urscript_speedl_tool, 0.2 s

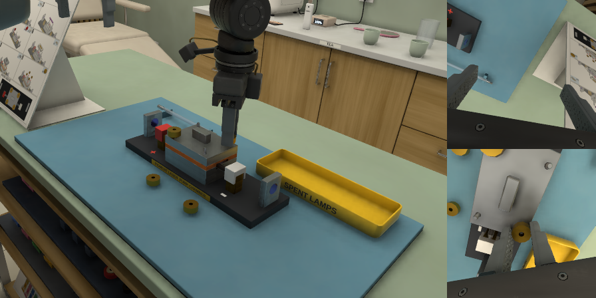R 32 309 624, 0 100 0, 19 0 98, 24. L -259 160 808, 0 100 0, -87 0 49, 110. Camera 1258, 3 48 88, 100 -7 0

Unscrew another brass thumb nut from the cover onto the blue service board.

speedl(in_tool([0.000, 0.000, 0.000, 0.00, 0.00, -1.18]), a=5) # right
rq_move(223) # right
speedl(in_tool([0.000, 0.000, 0.000, 0.00, 0.00, 0.00]), a=5) # left
rq_move(0) # left
